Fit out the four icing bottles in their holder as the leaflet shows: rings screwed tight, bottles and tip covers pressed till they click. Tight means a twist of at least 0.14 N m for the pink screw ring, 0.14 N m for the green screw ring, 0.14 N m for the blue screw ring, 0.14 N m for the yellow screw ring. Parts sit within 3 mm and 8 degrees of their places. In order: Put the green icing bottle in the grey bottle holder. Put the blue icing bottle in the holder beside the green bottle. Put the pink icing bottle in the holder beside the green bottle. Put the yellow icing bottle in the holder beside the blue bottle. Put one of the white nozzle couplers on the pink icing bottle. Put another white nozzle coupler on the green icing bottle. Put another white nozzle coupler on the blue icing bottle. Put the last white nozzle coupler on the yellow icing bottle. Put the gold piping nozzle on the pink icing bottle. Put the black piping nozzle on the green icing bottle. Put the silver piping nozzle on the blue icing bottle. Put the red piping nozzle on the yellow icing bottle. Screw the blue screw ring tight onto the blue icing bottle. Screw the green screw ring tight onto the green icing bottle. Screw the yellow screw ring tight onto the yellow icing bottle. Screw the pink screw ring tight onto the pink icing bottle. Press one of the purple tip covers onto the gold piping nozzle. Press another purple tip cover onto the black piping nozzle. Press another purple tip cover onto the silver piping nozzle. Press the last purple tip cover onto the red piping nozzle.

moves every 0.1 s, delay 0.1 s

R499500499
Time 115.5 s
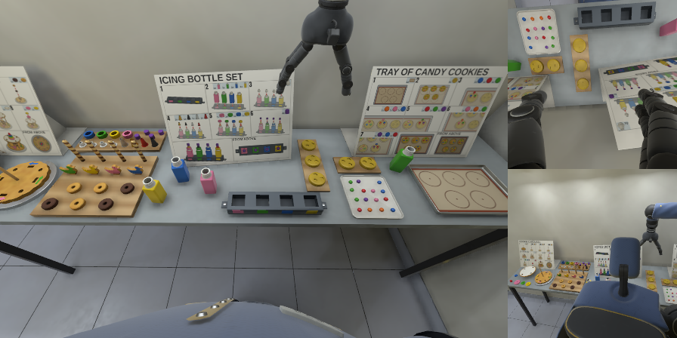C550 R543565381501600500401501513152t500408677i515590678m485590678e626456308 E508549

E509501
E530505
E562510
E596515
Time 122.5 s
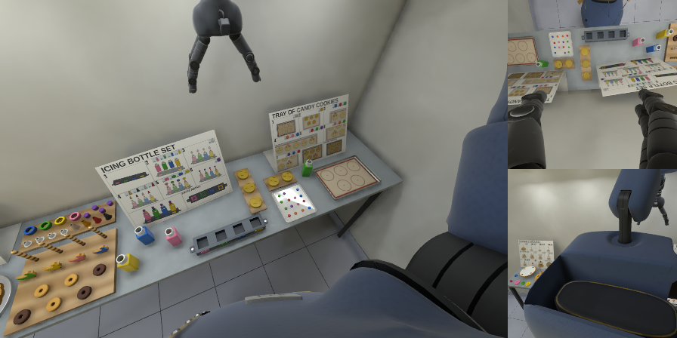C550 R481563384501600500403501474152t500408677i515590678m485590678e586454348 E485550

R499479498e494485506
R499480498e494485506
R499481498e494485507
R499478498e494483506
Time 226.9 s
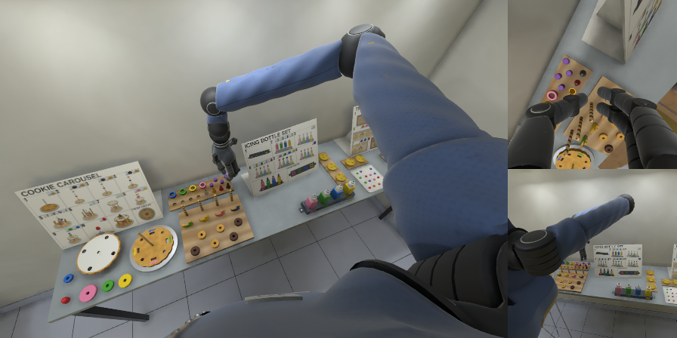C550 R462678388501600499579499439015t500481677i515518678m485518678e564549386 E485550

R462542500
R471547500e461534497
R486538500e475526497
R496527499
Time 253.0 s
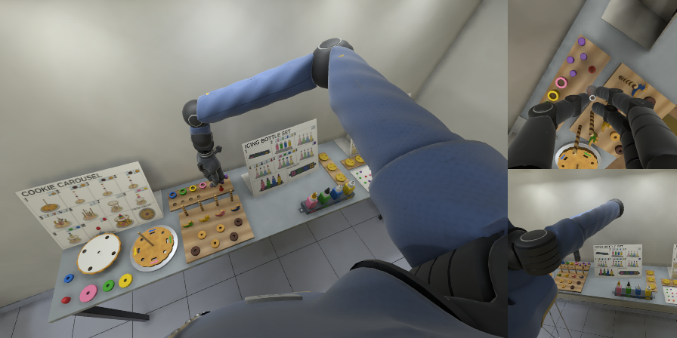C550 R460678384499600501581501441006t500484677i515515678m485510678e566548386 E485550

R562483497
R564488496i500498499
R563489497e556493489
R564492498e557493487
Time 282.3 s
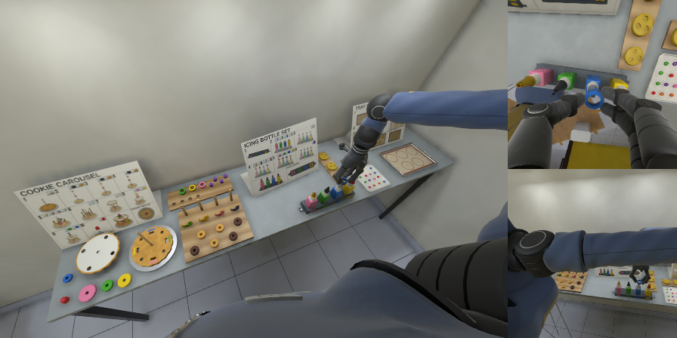C550 R604676383501600496590500544025t500476677i515524678m485525678e679544318 E485550

hold
hold
R498499500
R497499499
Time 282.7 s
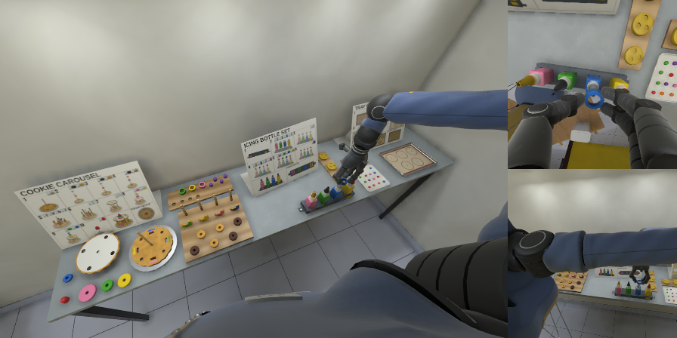C550 R604676383501600497590500544025t500476677i515524678m485525678e678544319 E485550

R497499499
hold
hold
hold
R500505498
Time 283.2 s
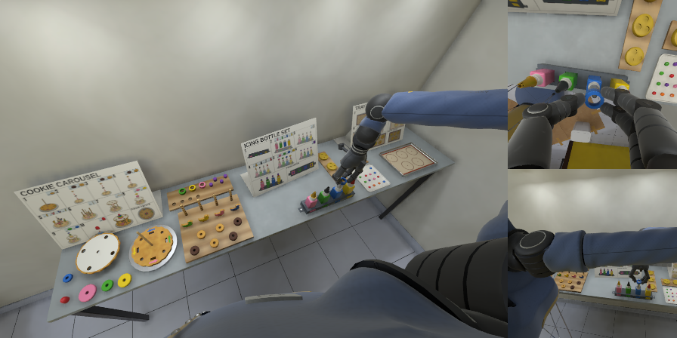C550 R603676383501600497590500544025t500476677i515524678m485525678e678544319 E485550

R500513498
R500518499
R500520499
R500516498
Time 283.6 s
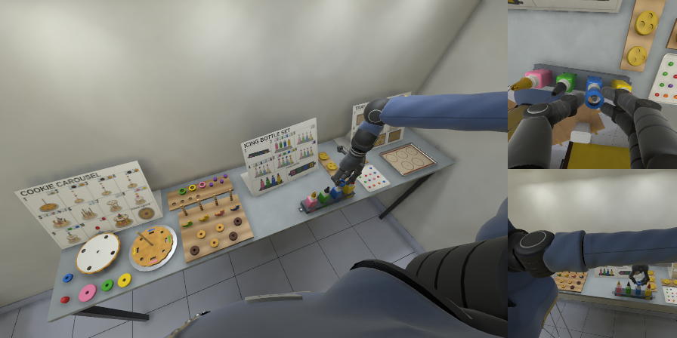C550 R603683383502600496590500544025t500476677i515524678m485525678e677546321 E485550

R500511498
R499505498t500507498m500494498
hold
Rt500509497i500494498m500494498
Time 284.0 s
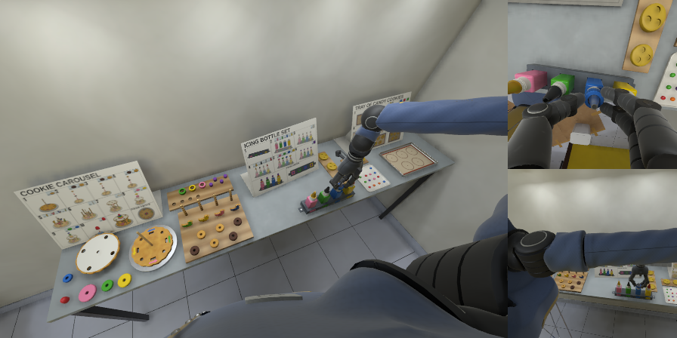C550 R603687383502600496590500544025t500476677i515523678m485524678e676547322 E485550

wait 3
R500500499t500511497i500492498m500492498
R500501499500502500500t500512496
R500501499500512500500
R500501500500524500500t500513495i500491497m500491497
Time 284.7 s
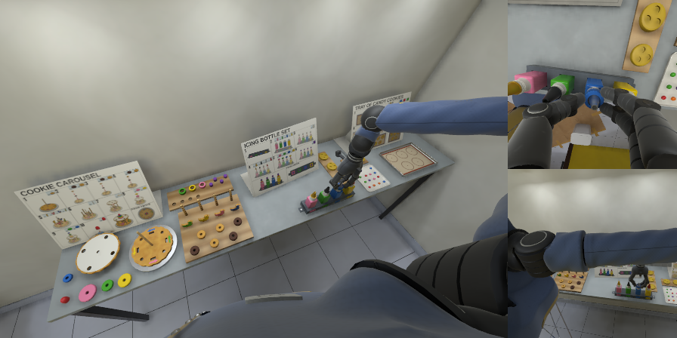C550 R603687383501600496594500533024t500476677i515523678m485524678e676547322 E485550

R500501500500537500500
R500501500500546500500
R501501500500550500500
R501500500500551500500
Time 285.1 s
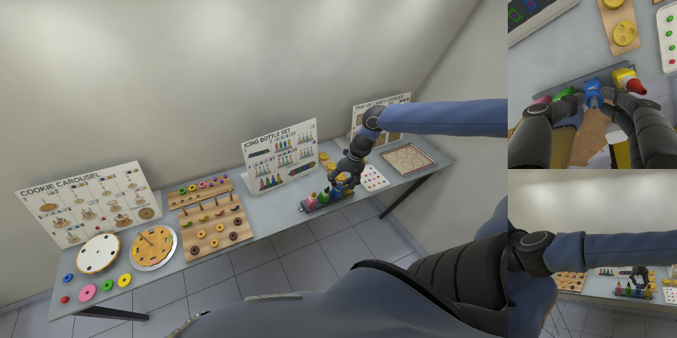C550 R603687383499600496595500468024t500477677i515523678m485524677e677549321 E485550

R502500500500552500500e500502501
R502501500500551501500
R502500500500551500500
R502500499500550500500
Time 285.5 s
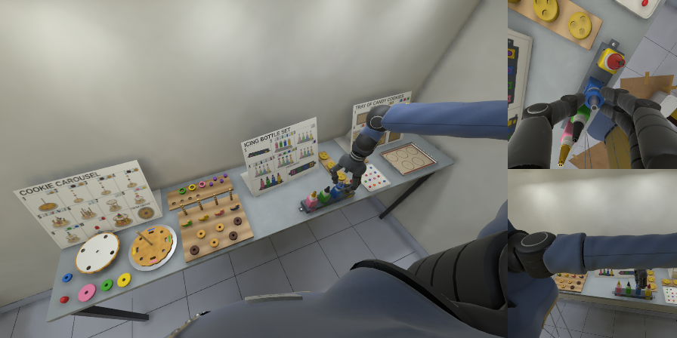C550 R604686384497600498548500412024t500477677i515523678m485524678e679550318 E485550

R502500499500549500500e499501502
R502500499500549500500
R502500499500549500500
R502500498500549500500
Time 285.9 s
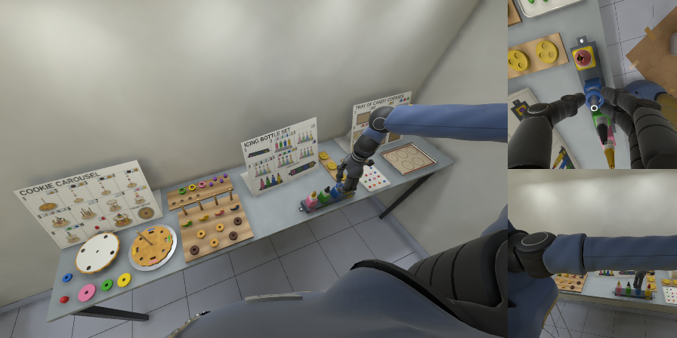C550 R604686384496600500487500401024t500477676i515523678m485524678e681550315 E485550

R502500498500549500500
R502500498500549500500e497501505
R501500498500549500500
R501500497500548499500
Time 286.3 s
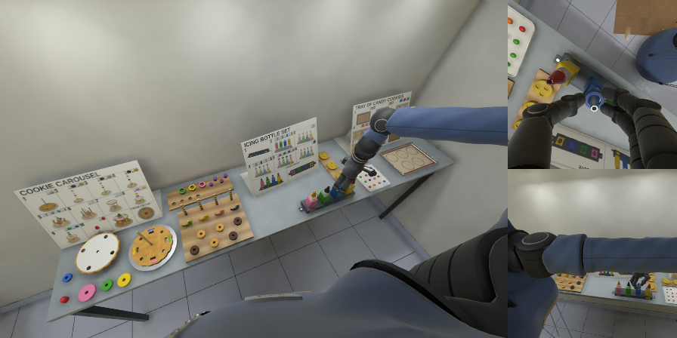C550 R605687383497600503425500433024t500477676i515523678m485525678e681551314 E485550

R501500497500548499500
R500500498500548500500e495499510
R500500497500548500500
R500499498500547500500
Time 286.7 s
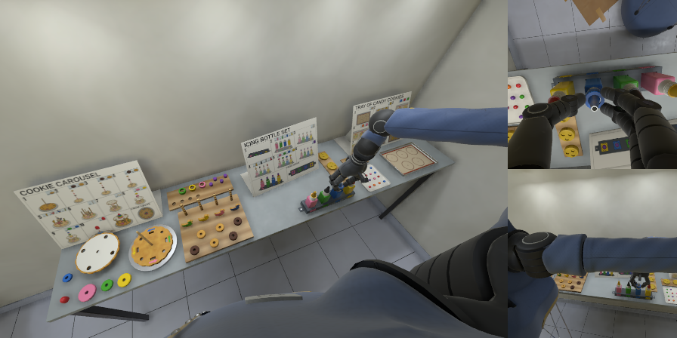C550 R605687383500600504400500506024t500477676i515523678m485525678e681551314 E485550

R500500498499546500500
R500500498499547500500
R499499498500547500500
R499499498500547500500e492501513
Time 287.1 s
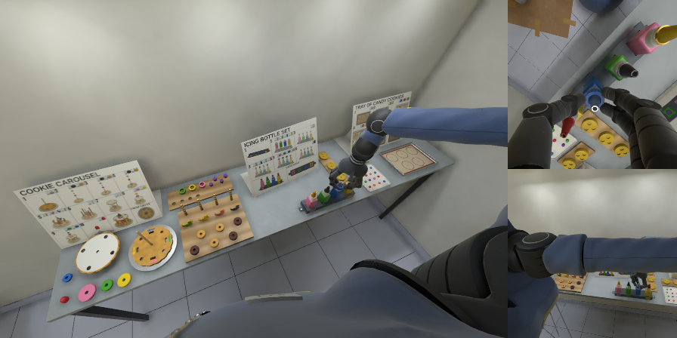C550 R604687382502600503426500567024t500477676i515524678m485525678e680553315 E485550

R499499499499548500500
R499499499499548500500
R499499499500549500500
R499499500500548499500e492502513
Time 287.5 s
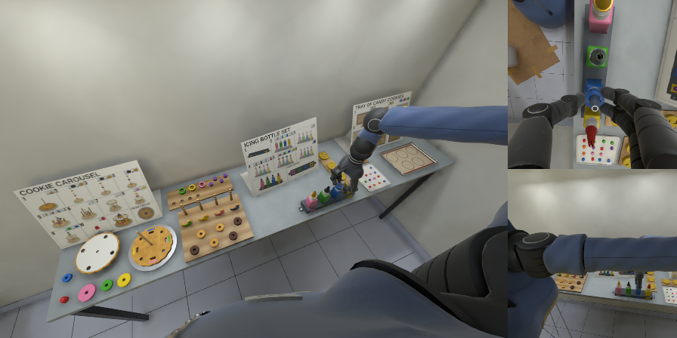C550 R604687382503600501479500598024t500477676i515524678m485524678e679553317 E485550

R499499500499546500500
R499499500500539500500
R500499500500529500500
R501499500500515500500
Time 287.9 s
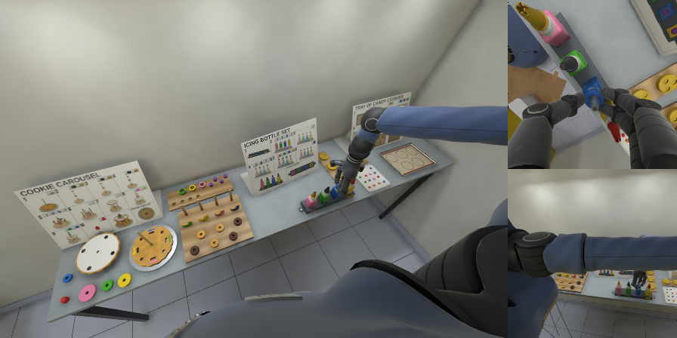C550 R603688382503600498538500593024t500477676i515523678m485524677e678555319 E485550

R501499499500505500500
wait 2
Rt500508498i500493498m500494499
Rt500502500i500498500m500499500
Rt500499500i500501500m500501500
Rt500498500i500503500m500503500
Rt500497500i500504500m500504500
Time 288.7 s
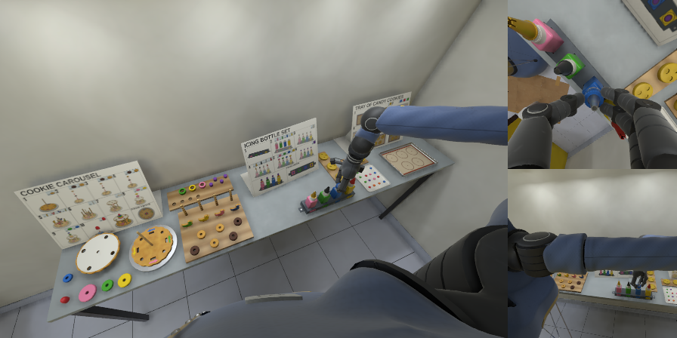C550 R604687382503600498540500592028t500474677i515525678m485525678e678555319 E485550

Rt500497500i500504500m500504500
Rt500498499m500501500
Rt500497499
hold
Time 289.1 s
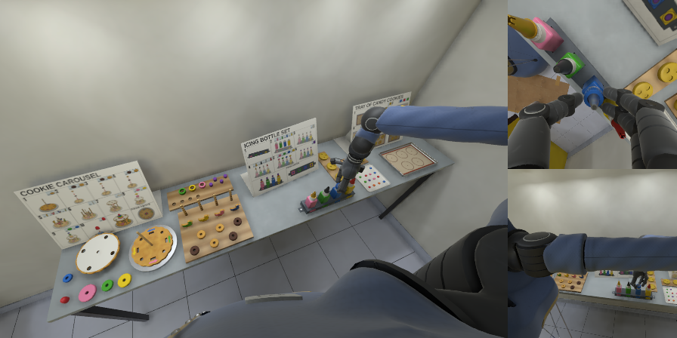C550 R604688382503600498539500592035t500470676i515528678m485528678e678555319 E485550

R499499499m500501500
R499499499500496500500m500501500
R500497499501486502500
R501496498501474503500e502496498
R501496498501462502500e500496501
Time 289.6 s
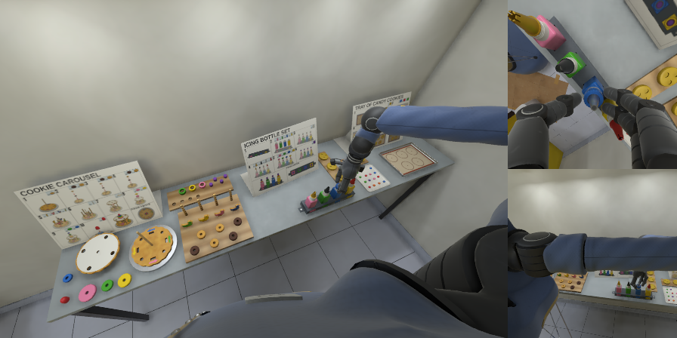C550 R604687382502600499526501596036t500470676i515528678m485529678e679554317 E485550

R501496499501455501500e498499503
R500497499500452500500e497499506
R500499499500451500500
R500499499500451500500
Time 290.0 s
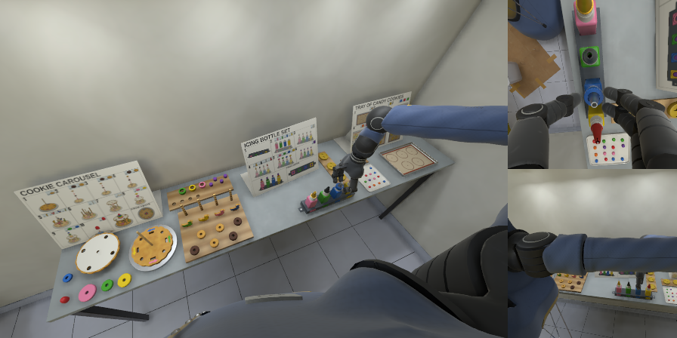C550 R604685382500600500462500592036t500470676i515528678m485529678e680552316 E485550

R501499499500451500500
R501499499501452500500e495498508
R500499500501452500500
R500499500501452500500
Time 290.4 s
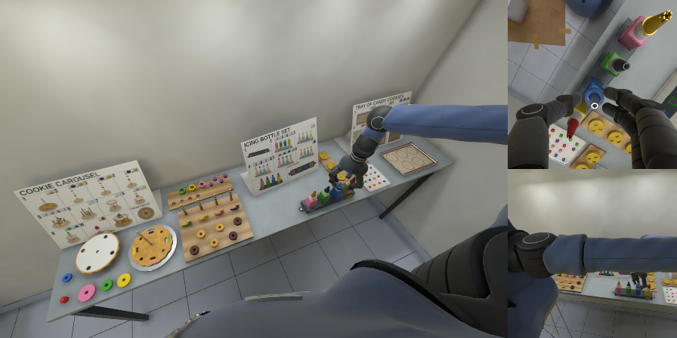C550 R605685382500600500410500544036t500470676i515528678m485529678e680552316 E485550

R500500499500451500500
R500499500500451499500e494498511
R499499500501452499500
R499499500501452500500
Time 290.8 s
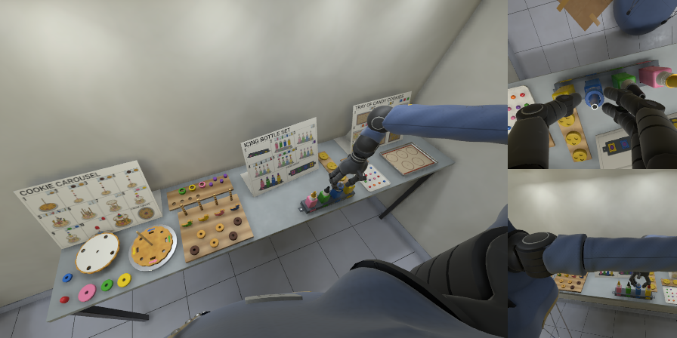C550 R605685383500600500406500466036t500470676i515528678m485529678e680551316 E485550

R500499499500452500500
R499499500500452500500e495496510
R498499500501452500500
R498499500501452500500
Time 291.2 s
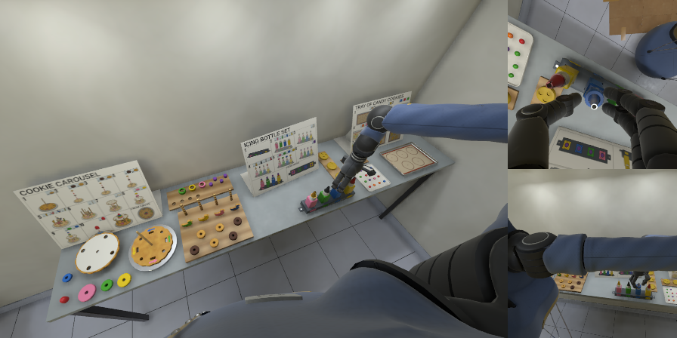C550 R605685383500600500444500417036t500470676i515528678m485529678e679550317 E485550

R499501498500452500500
R499502499500453500500
R499503499501460500500e493499511
R499503499501468500500t500504500i500495500m500496500
